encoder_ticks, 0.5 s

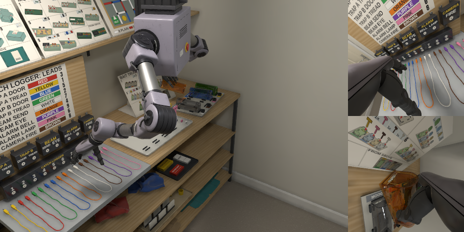R joints -33 51 103 19 -95 75, 157 -590 167, -62 6 -79, 24 -93 -26, 49, tips 16 16 124, 23 80 125, 5 79 125, -13 75 122, -34 74 110. L joints -57 48 129 -5 -36 52, 246 377 204, 0 0 -100, -100 0 0, 96, tips 15 12 123, 26 -105 124, 5 -106 125, -16 -106 122, -40 -102 103. Torso joints 793. Base. Camera -461 1365 1060, 26 -83 -49, -96 -29 -2
1672,2624,3224,2266,970,2901,49,16,16,124,23,80,125,5,79,125,-13,75,122,-34,74,110,1401,2600,3513,1992,1636,2644,96,15,12,123,26,-105,124,5,-106,125,-16,-106,122,-40,-102,103,793,0,0,2048

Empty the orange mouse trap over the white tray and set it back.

1657,2654,3426,2349,988,2855,34,18,38,119,22,66,124,5,71,123,-13,73,121,-34,74,110,1402,2597,3513,1993,1635,2641,96,15,12,123,26,-105,124,5,-106,125,-16,-106,122,-40,-102,103,793,0,0,2048
